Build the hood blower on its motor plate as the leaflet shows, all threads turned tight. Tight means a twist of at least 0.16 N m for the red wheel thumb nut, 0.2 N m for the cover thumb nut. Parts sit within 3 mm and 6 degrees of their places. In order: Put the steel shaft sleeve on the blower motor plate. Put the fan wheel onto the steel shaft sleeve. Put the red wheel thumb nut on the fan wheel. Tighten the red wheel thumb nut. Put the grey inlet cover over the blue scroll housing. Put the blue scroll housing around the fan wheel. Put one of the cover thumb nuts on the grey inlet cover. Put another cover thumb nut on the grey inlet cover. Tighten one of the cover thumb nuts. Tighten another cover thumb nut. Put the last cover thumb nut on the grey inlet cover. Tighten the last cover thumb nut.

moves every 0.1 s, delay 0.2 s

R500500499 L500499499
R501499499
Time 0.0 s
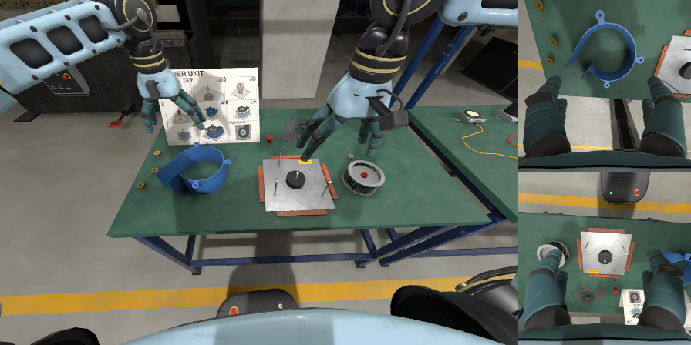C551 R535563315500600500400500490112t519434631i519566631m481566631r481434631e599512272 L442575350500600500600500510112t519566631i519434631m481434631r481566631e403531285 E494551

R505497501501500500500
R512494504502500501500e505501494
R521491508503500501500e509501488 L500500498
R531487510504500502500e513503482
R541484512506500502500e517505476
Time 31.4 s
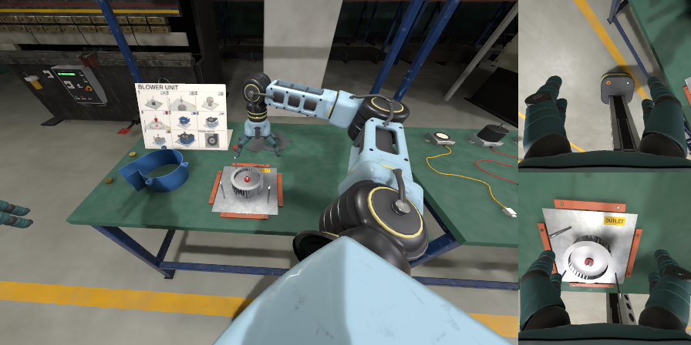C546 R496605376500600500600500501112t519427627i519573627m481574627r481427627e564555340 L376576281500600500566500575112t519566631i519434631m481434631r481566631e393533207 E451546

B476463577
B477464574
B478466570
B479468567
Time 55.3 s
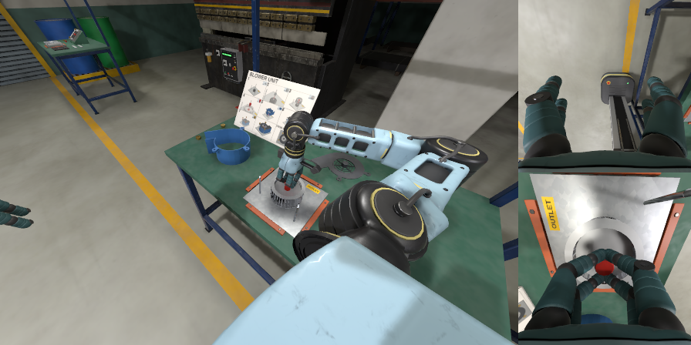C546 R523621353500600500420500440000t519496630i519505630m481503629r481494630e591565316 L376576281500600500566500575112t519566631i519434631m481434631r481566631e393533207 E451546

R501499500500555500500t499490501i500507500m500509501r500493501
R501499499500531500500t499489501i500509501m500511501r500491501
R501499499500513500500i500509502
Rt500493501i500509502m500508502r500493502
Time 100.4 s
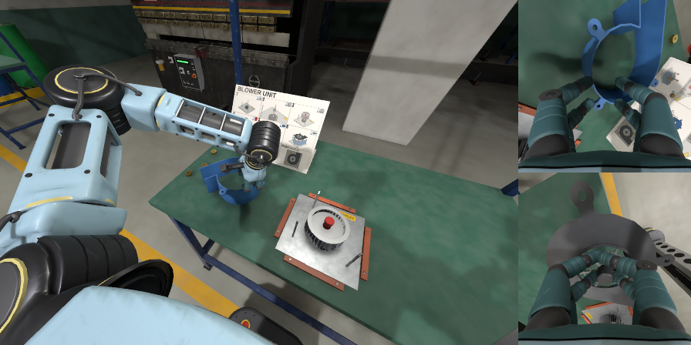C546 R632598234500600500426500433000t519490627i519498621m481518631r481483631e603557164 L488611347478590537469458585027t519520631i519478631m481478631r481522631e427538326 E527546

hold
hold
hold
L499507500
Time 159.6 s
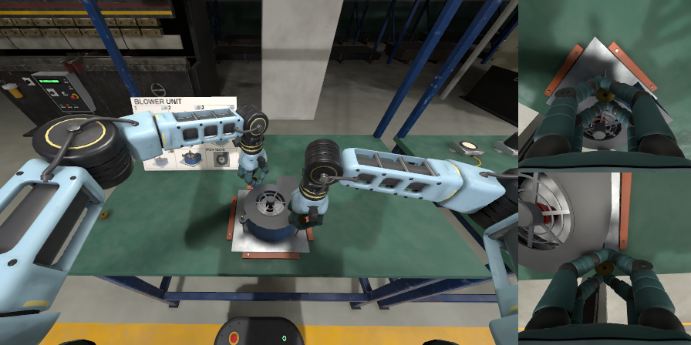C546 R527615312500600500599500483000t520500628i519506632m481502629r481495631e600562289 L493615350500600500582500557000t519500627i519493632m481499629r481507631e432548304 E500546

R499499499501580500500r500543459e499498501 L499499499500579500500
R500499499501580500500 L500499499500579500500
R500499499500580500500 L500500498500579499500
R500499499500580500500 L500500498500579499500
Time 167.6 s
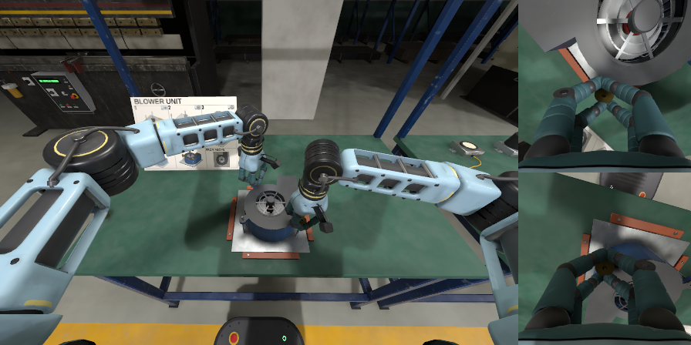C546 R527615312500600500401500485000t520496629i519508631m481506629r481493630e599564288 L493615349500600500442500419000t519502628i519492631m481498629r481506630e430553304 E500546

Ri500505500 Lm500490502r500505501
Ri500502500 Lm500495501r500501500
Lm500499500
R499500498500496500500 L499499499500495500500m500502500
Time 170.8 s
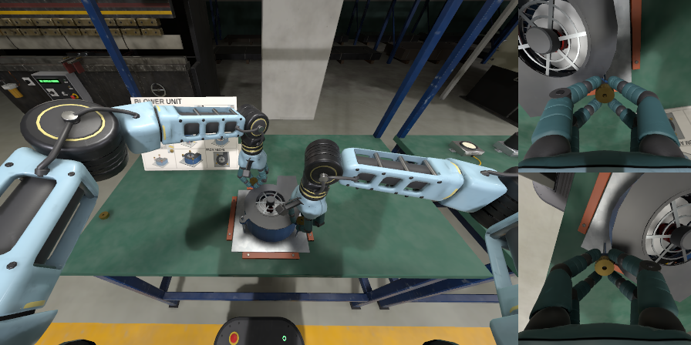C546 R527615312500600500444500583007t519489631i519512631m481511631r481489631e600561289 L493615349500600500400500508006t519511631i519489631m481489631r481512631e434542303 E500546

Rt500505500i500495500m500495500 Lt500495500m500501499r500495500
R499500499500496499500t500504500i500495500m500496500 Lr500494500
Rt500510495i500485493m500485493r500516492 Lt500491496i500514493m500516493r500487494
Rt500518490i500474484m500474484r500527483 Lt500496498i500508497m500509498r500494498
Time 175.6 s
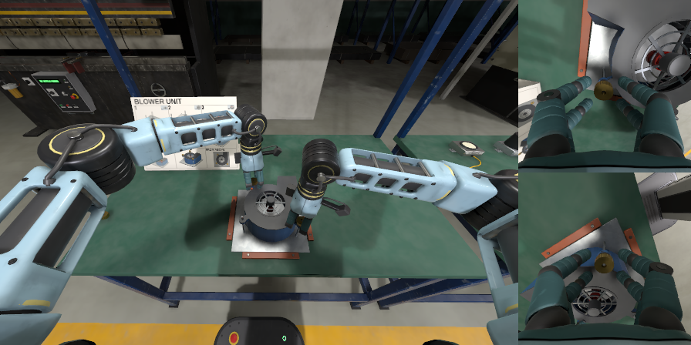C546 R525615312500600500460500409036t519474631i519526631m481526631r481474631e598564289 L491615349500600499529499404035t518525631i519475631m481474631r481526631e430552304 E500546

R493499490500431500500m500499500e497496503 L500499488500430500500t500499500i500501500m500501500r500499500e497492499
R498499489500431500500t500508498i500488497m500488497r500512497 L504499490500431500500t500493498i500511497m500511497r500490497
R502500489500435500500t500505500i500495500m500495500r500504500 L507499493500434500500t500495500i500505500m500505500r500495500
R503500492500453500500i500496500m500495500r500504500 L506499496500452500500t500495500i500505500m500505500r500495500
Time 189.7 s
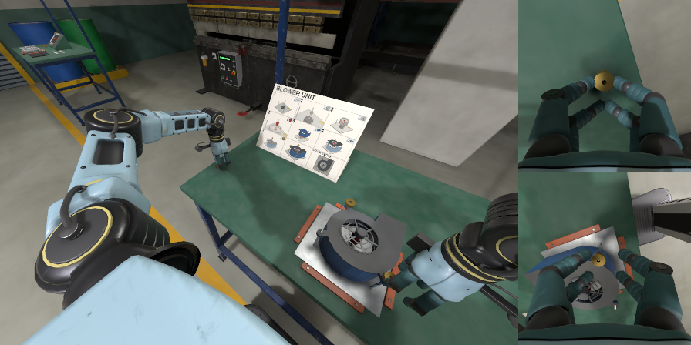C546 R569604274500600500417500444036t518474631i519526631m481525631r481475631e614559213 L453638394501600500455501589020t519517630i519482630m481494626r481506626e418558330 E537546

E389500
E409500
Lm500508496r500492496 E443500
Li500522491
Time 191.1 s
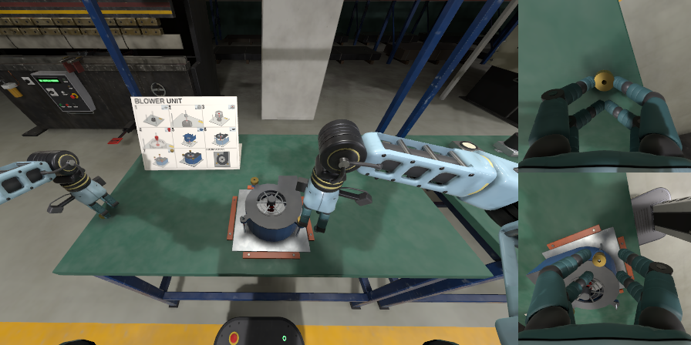C546 R532602308500600500464500407036t518474631i519526631m481525631r481475631e604558286 L366634335501600500410501544020t519517630i519482630m481494626r481506626e375557261 E500546

R562499498500525500500 L564455491500494501500m500508496r500492496
R568505499500527500500 L575462490500494500500m500509496r500491496
R568508498500527500500 L581470490500494500500
R564509499500526499500 L583475490500494499500e505489512
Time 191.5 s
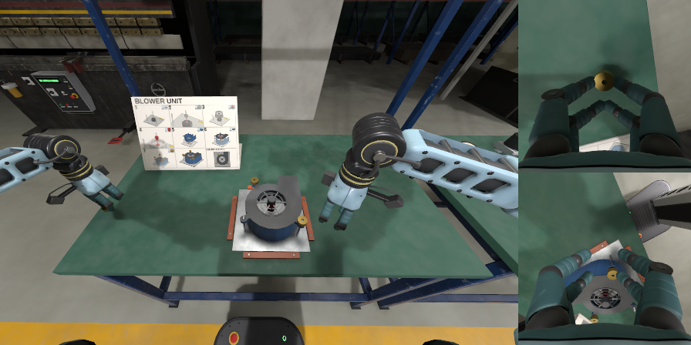C546 R546600309500600500444500417036t518474631i519526631m481525631r481475631e612558277 L380622333500600500408500539020t519517630i519482630m481494626r481506626e373555258 E500546

R553508499500522499500 L584478489499494499500
R541506499500517499500 L585479488499494499500
R525503499 L586480488499494499500
R513501499500505499500 L586481488499494499500
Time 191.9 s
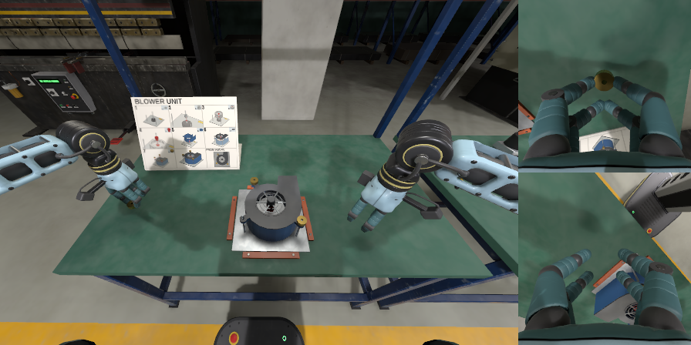C546 R565603309499600500424499435036t518474631i519526631m481525631r481475631e621558259 L406614331500600501405499532020t519517630i519482630m481494627r481506627e374553260 E500546

L586481488500494499500e526479540
R501500499 L586481488500494499500
L586481488500494499500
L586481488499493499500
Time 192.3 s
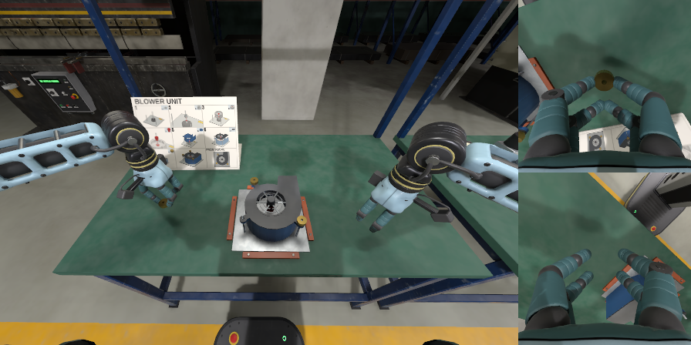C546 R570604309500600500420500440036t518474631i519526631m481525631r481475631e623558254 L433607327499600501403499526020t519517630i519481630m481494627r481506627e379548271 E500546

L587483487499493499500
L586488487499494499500e557481542
L582498488500494499500
L574509489500495498500
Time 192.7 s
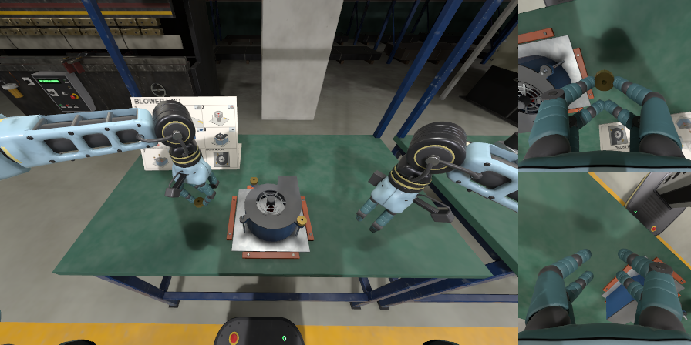C546 R570604309500600500420500440036t518474631i519526631m481525631r481475631e622558254 L464601324499600500402499518020t519517630i519481630m481494627r481506627e397539288 E500546

L555520491500496498500
L534526494500497498500
L516522496
hold
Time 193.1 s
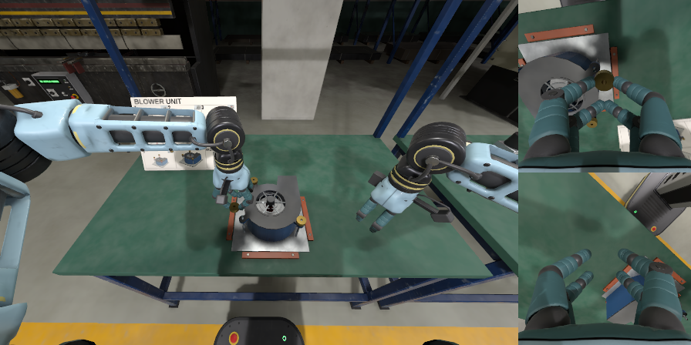C546 R569604308500600500420500440036t518474631i519526631m481525631r481475631e622558254 L483606321499600500401499513020t519517630i519481630m481494627r481506627e412538297 E500546

hold
hold
L500500499
hold
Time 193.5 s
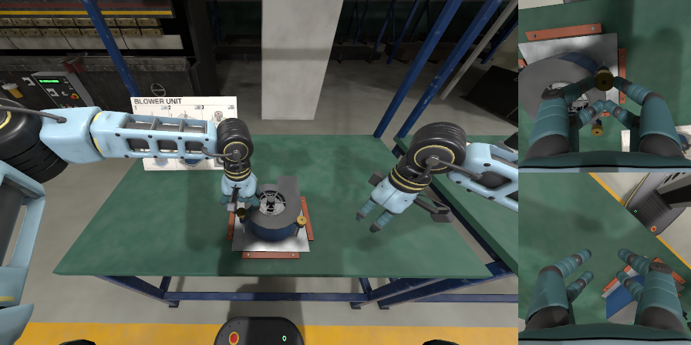C546 R570604308500600500420500440036t518474631i519526631m481525631r481475631e622558254 L485609321500600500401500512020t519517630i519481630m481494627r481506627e413539298 E500546

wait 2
R497499499 L497500499
hold
Li500523490
hold
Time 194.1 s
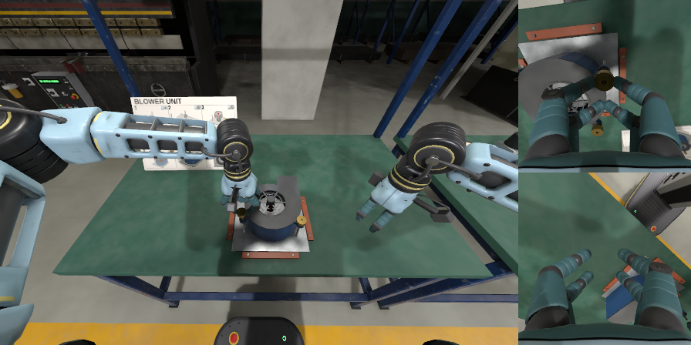C546 R569604308500600500420500440036t518474631i519526631m481525631r481475631e622558254 L485609321500600500401500512020t519517630i519481630m481494627r481506627e413540298 E500546

hold
L500501500500499500500
L501503500
L501504500
L500505499
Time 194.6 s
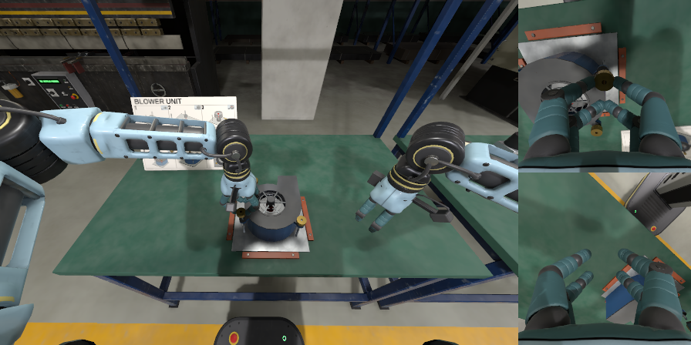C546 R569604309500600500420500440036t518474631i519526631m481525631r481475631e622558254 L485610321500600500401500511020t519517630i519482630m481494627r481506627e413540298 E500546

L499505499
L499505499
L499506499
L499506499
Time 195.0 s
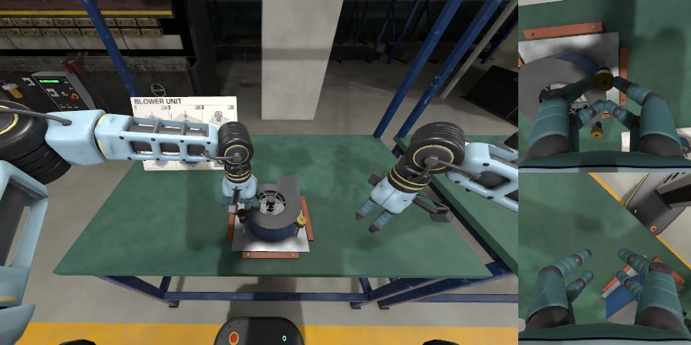C546 R569604308500600500420500440036t518474631i519526631m481525631r481475631e622558254 L485611321500600500401500511020t519517630i519482630m481494627r481506627e414540298 E500546

L499506499500500500500
L499505499
hold
L499502499
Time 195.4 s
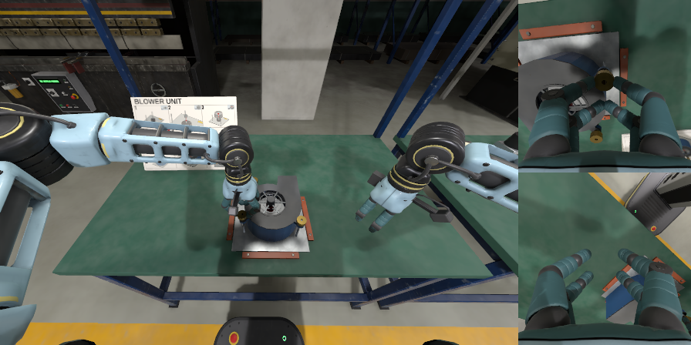C546 R569604308500600500420500440036t518474631i519526631m481525631r481475631e622558254 L485613321500600500401500511020t519517630i519482630m481494627r481506627e414541299 E500546

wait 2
Lt500493498i500512496m500505498r500495498
Lt500501500i500500501m500499500r500499500
L499500498t500502500i500498500m500498500r500502500
L499500496t500504500i500496500m500496500r500504500
L498500492t500507500i500493499m500489501r500512501
L498500488t500502501i500499500m500492504r500508504
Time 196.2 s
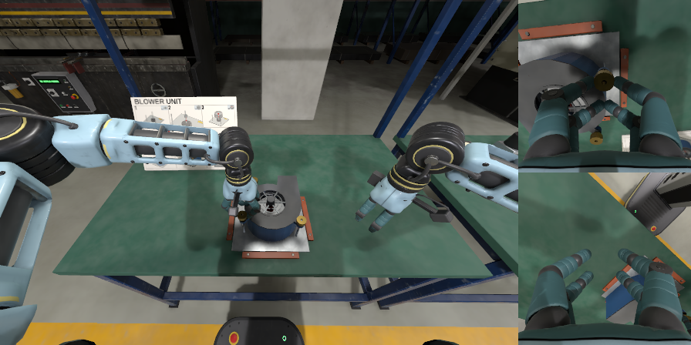C546 R569604309500600500420500440036t518474631i519526631m481525631r481475631e622558254 L485614321500600500401500511023t519519630i519480631m481493627r481507627e414542299 E500546

L498499486t500487497i500520494m500512497r500488497
L498499487t500497501i500504501m500499503r500501503
Lt500496501i500503501m500501502r500499502
L499500495t500499501i500494502m500498503r500502503
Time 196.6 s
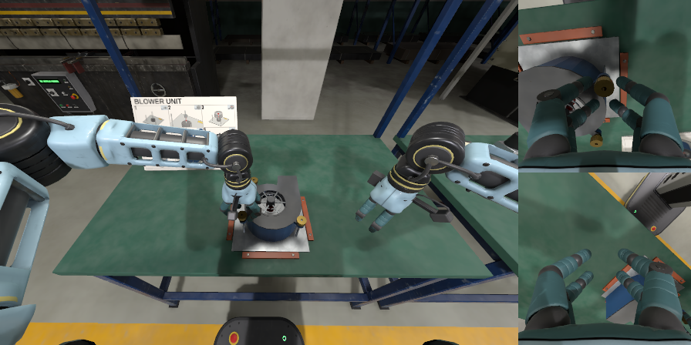C546 R569604308500600500420500440036t518474631i519526631m481525631r481475631e622558254 L485614318500600500401500511026t519521631i519479630m481486629r481513629e413541298 E500546

Lt500496500
Lt500495500m500504501r500496501
Lt500496500m500504500r500496500
Lt500496500i500499500m500505500r500495500
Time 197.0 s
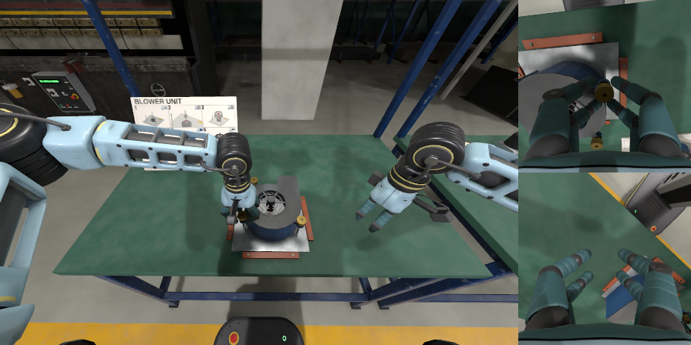C546 R569604309500600500420500440036t518474631i519526631m481525631r481475631e622558254 L485614316500600500401500511017t519514631i519481631m481490631r481510631e413541298 E500546

Lt500495500m500505500r500495500
Lt500495500r500499500
Lt500495500r500500499
Lt500489494i500519493m500520489r500480489
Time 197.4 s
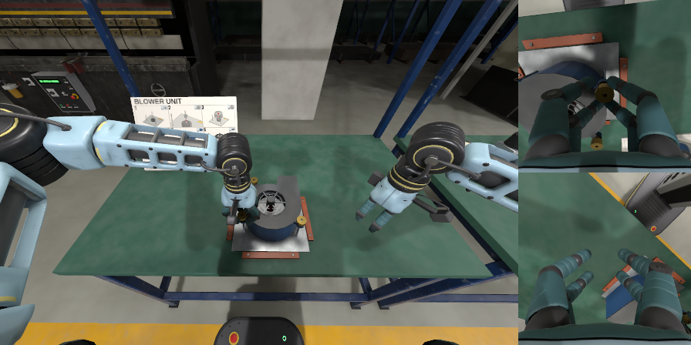C546 R569604308500600500420500440036t518474631i519526631m481525631r481475631e622558254 L485614316500600500401500511014t519510631i519480631m481493632r481507632e413541298 E500546

Lt499480487i500534483m500533477r500466477
L499499499500504500500t499482489i500531484m500531478r500467479
L499499499500525500500t499484490i500526485m500534475r500464475
L499499499500548500500r500465475
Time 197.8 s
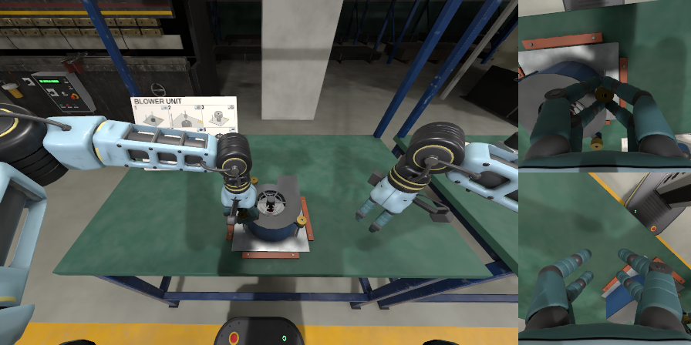C546 R569604308500600500420500440036t518474631i519526631m481525631r481475631e622558254 L485614316500600500401500511000t519501627i519491628m481496631r481506631e413541298 E500546

L499499499500566500500
L499499499500574500500t500482488i500529481m500537470r500462470e500505501
L499499498500577500500t500480486i500532477m500540465r500459465
L499499498500578500500t500477483i500535472m500542460r500456460
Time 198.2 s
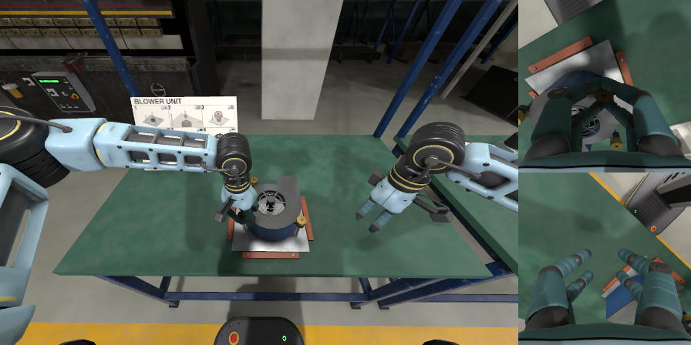C546 R569604308500600500420500440036t518474631i519526631m481525631r481475631e622558254 L485614316500600500414500550000t519501627i519491628m481496631r481505631e412543298 E500546

L499499498500579500500
L499499498500579500500
L499499499500579500500e500504501
L499499499500579500500
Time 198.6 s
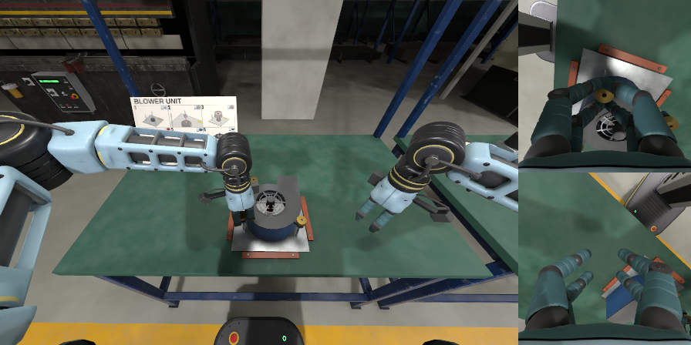C546 R569604308500600500420500440036t518474631i519526631m481525631r481475631e622558254 L485614316500600500482500598000t519501627i519491628m481496631r481505631e412544298 E500546

L498499499500579500500
L498500499500579500500
L498500499500579499500
L498499499500579499500e498505500
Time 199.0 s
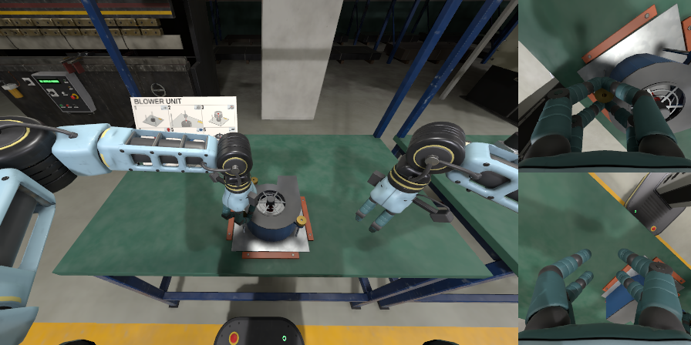C546 R569604308500600500420500440036t518474631i519526631m481525631r481475631e622558254 L485614316499600499573501569000t519501627i519491628m481496631r481505631e411547299 E500546

L498499499500579499500
L499499499501579500500
L499500499501579500500
L499500499500579500500e499501500
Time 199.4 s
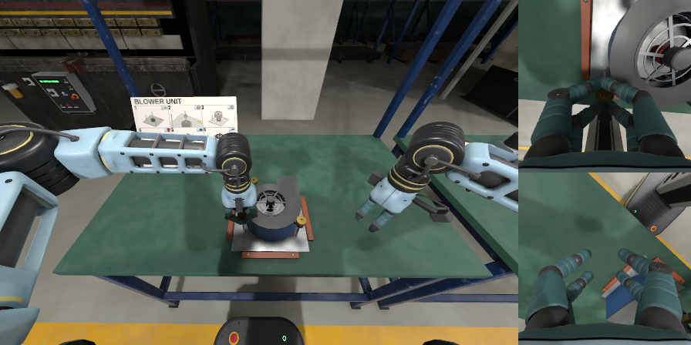C546 R569604309500600500420500440036t518474631i519526631m481525631r481475631e622558254 L485614316500600499600500498000t519501627i519491628m481496631r481505631e411548299 E500546

L499500499500579500500
L499499499500579500500
L499499499500579500500
L499500499500579500500r500457460
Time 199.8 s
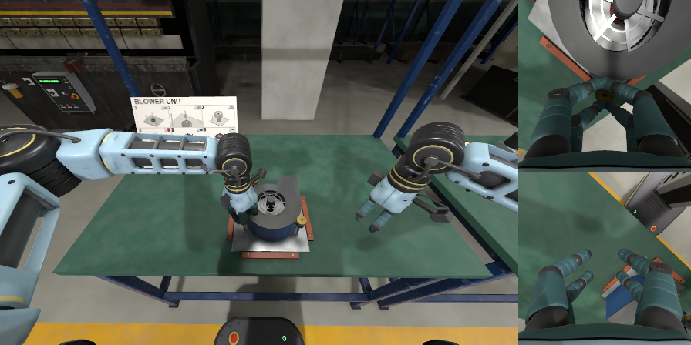C546 R569604309500600500420500440036t518474631i519526631m481525631r481475631e622558254 L485614316499600500553500415000t519501627i519491628m481496631r481505631e411549299 E500546

L499500499500579500500
L499500499499579500500t499478484i500535473m500542461
L499499499499579500500t499486490i500528482m500533473r500466473e499501500
L499499499499575500500t499501499i500510496m500511492r500489492
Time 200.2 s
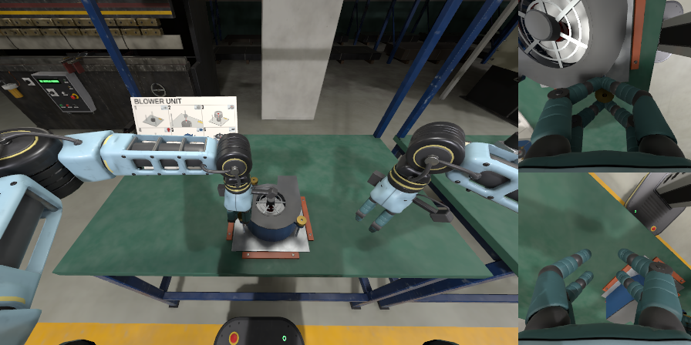C546 R569604308500600500420500440036t518474631i519526631m481525631r481475631e622558254 L485614316499600500479500402000t519501627i519491628m481496631r481505631e411551299 E500546

L499500499500554500500t499513504i500496503m500492500r500508500
L499500499500531500500t500514504i500494503m500490500r500510500
Lt500511503
Lt500507502r500507501
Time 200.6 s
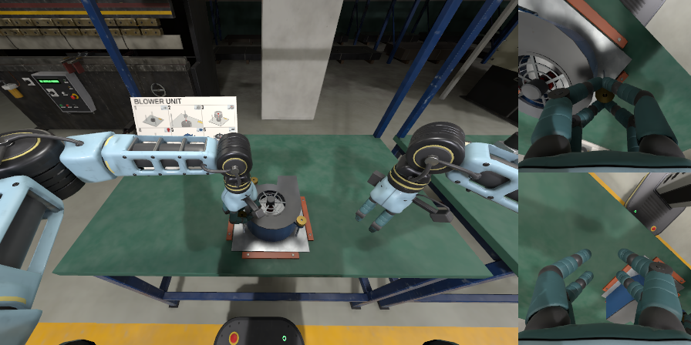C546 R569604308500600500420500440036t518474631i519526631m481525631r481475631e622558254 L485614316499600500412499452000t519506629i519491629m481493630r481507630e411551299 E500546

L499499499t500502501
Lr500501500
hold
hold
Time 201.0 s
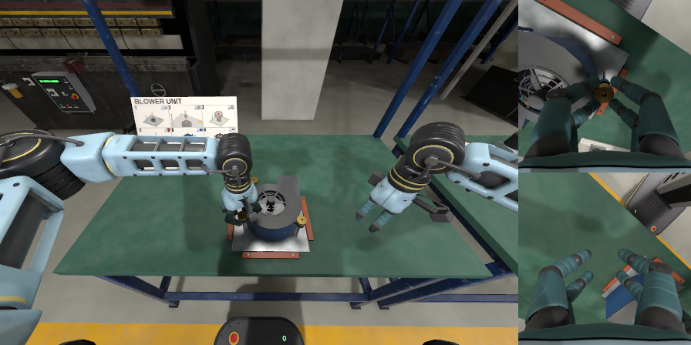C546 R569604309500600500420500440036t518474631i519526631m481525631r481475631e622558254 L485614316499600500409499458014t519516631i519486631m481485631r481515631e411551300 E500546

L499500499500475500500
L499500499500451500500
L499500499500432500500
L499500499501425500500e501496500
L499499499501423500500t500500499
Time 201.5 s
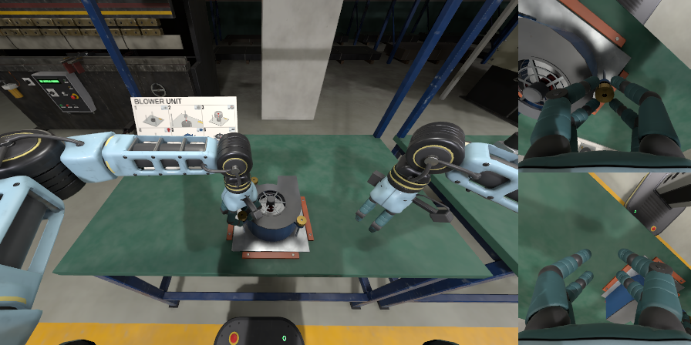C546 R569604309500600500420500440036t518474631i519526631m481525631r481475631e622558254 L485614316499600499420499439014t519516632i519486631m481485631r481515631e411551300 E500546

L499499499501422500500
L499499499501421499500
L499500499500421499500e499496499
L499500499500421500500
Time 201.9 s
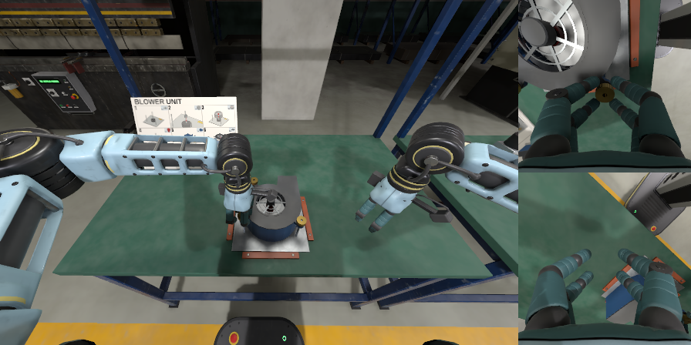C546 R569604309500600500420500440036t518474631i519526631m481525631r481475631e622558254 L485614316499600500493500400014t519515631i519486631m481485631r481515631e411550299 E500546

L499500499500421500500
L499499499500422500500
L499499498501422500500
L499499498500421500500e500494499
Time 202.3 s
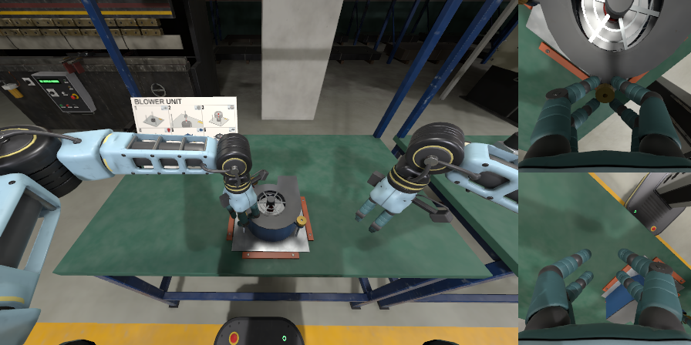C546 R569604309500600500420500440036t518474631i519526631m481525631r481475631e622558254 L485615316500600499573500431014t519515631i519486631m481485631r481515631e411549299 E500546

L499500499500421500500
L499500499500421500500
L499499499500421500500
L500499499500422500500
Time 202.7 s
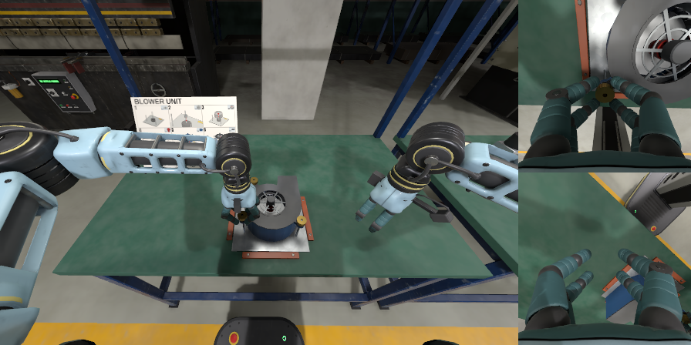C546 R569604309500600500420500440036t518474631i519526631m481525631r481475631e622558254 L485614316500600500599500512014t519515631i519486631m481485631r481515631e411548299 E500546

L500499499500422500500e503493500
L499500499500421500500
L499500499500421501500
L499500499500421500500
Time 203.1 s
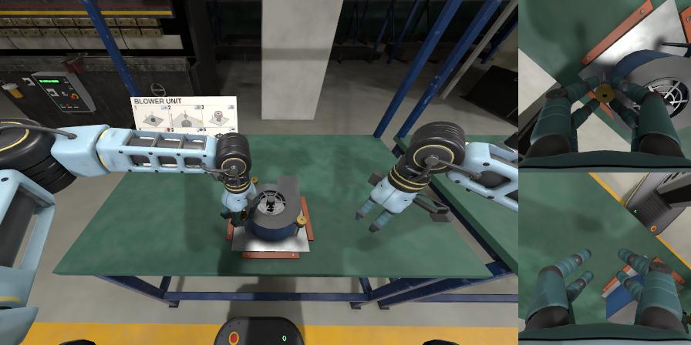C546 R569604309500600500420500440036t518474631i519526631m481525631r481475631e622558254 L485614316500600500545500589014t519515631i519486631m481485631r481515631e412545299 E500546

L499499499500421500500
L499499499500421500500
L499499499500422500500t500496500i500504500m500505500r500495500e502492499
L499500499500422500500
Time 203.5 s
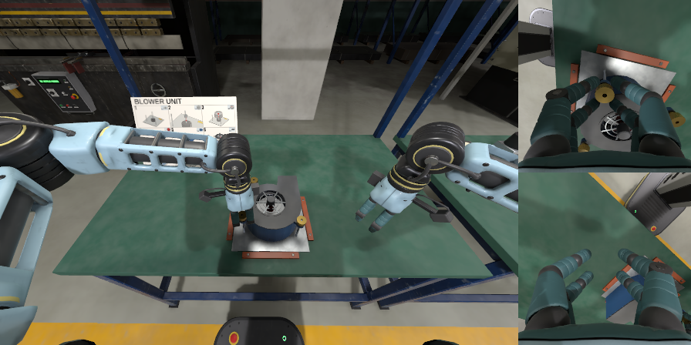C546 R569604309500600500420500440036t518474631i519526631m481525631r481475631e622558254 L485614316500600500459500591014t519515631i519486631m481485631r481515631e412544299 E500546

L499500499500426500500i500504500
L499500499500446500500t500496500i500504500m500505500r500495500
L499499499500469500500t500496500i500504500m500505500r500495500
Lt500496500i500504500m500503500r500495500
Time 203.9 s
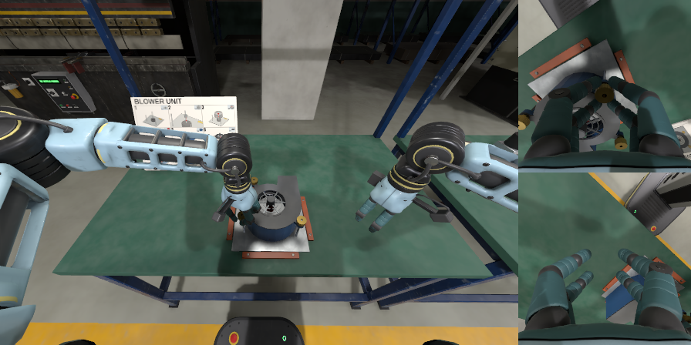C546 R569604309500600500420500440036t518474631i519526631m481525631r481475631e622558254 L485614316500600500405500530007t519512631i519489631m481490631r481511631e413542298 E500546

Lt500496500i500504500m500499500r500495500
L499500499t500496500i500499500r500499500
Lt500495498i500509496m500511496r500490496
L499500499500513500500t500484490i500527483m500529483r500473482
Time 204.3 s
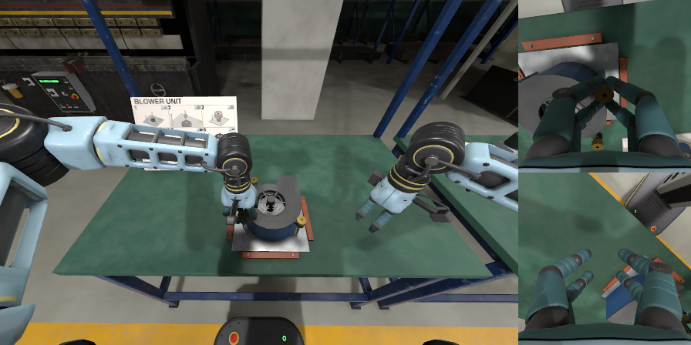C546 R569604309500600500420500440036t518474631i519526631m481525631r481475631e622558254 L485614316499600500401499512000t519508631i519492631m481492631r481507632e413541298 E500546

L499500499500537500500t500475481i500540467m500541466r500461466
L499499499500559500500t500474480i500541463m500541462r500458461
L499499499500572500500i500541463e499505501
L499499499500577500500t499477484m500538465
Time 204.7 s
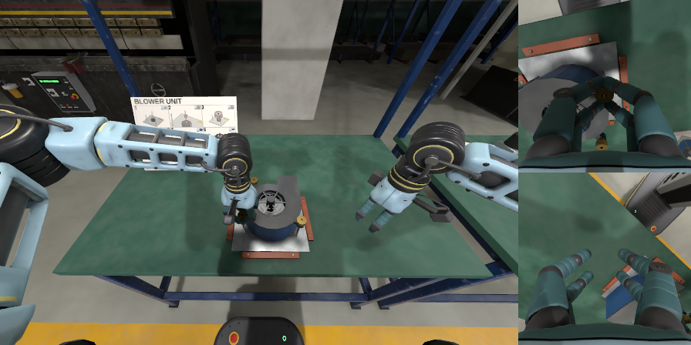C546 R569604308500600500420500440036t518474631i519526631m481525631r481475631e622558254 L485614316499600500403499525000t519504629i519494630m481495630r481505631e413542298 E500546

L499499499500578500500
L499499499500579500500
L499499499500579499500
L499499499500580500500e498503500
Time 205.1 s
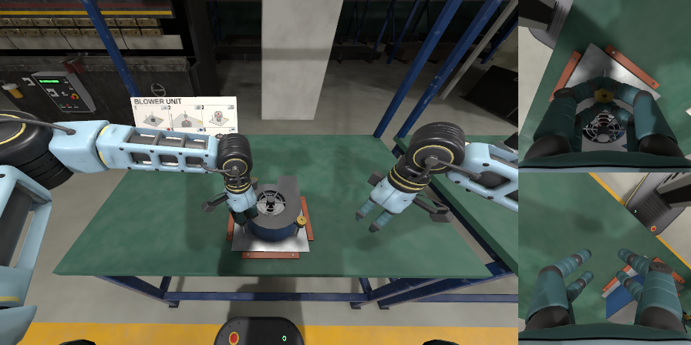C546 R569604308500600500420500440036t518474631i519526631m481525631r481475631e622558254 L485614316499600500453500588000t519501627i519494630m481498629r481505631e412544299 E500546

L499499499500580500500i500542462
L499499499500580500500
L499500499500580500500
L498500499500579499500r500458460
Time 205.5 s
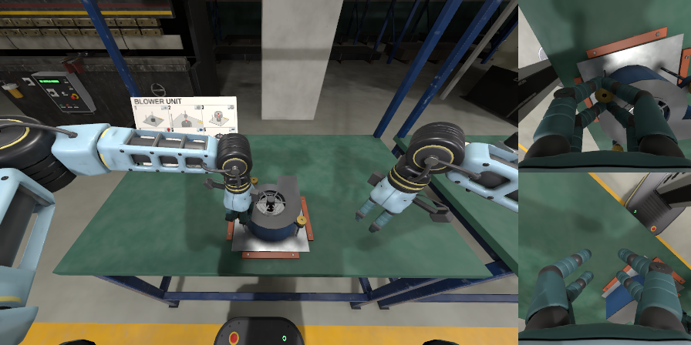C546 R569604308500600500420500440036t518474631i519526631m481525631r481475631e622558254 L485614316500600500539500592000t519501627i519493631m481499628r481505631e412546299 E500546

L498500499500579499500
L499500499500579500500e498503500
L499499499500580500500m500534468
L499499499500580500500
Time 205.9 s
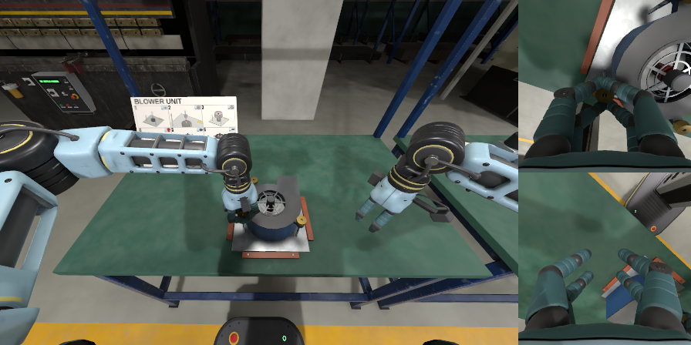C546 R569604309500600500420500440036t518474631i519526631m481525631r481475631e622558254 L485614316500600500596500528000t519501627i519493631m481501627r481506632e411548299 E500546

L499499499500580500500
L499500499500580499500
L499500499500580500500r500456459e499502500
L499500499500579500500
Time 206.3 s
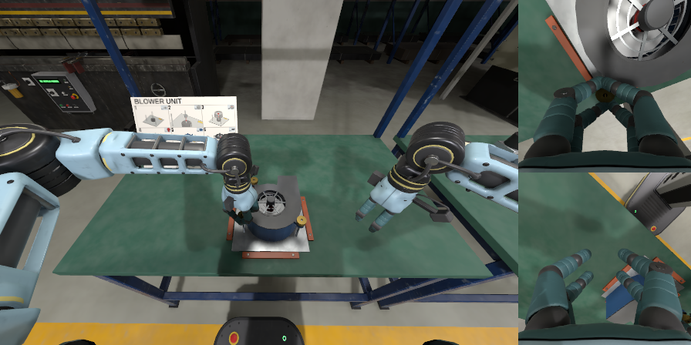C546 R569604309500600500420500440036t518474631i519526631m481525631r481475631e622558254 L485614316499600500582500443000t519501627i519493631m481501627r481507632e411549299 E500546

L500499498500579500500
L499499498500579500500
L499500498500580500500
L499500498500580500500t499480486i500539466m500531473r500458463
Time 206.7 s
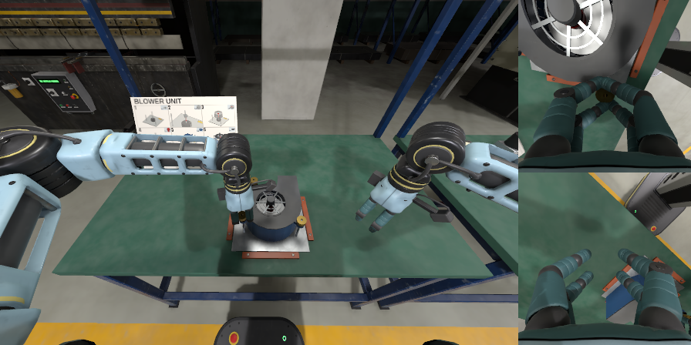C546 R569604308500600500420500440036t518474631i519526631m481525631r481475631e622558254 L485614316500600500508500400000t519501627i519493631m481501627r481508632e411550299 E500546

L499500498499580500500t500493496i500524484m500515490r500474482e499501500
L499499499499566500500t500508503i500501497m500493502r500497496
L499499499500543500500t500514504i500492500m500484504r500507499
Lr500506499
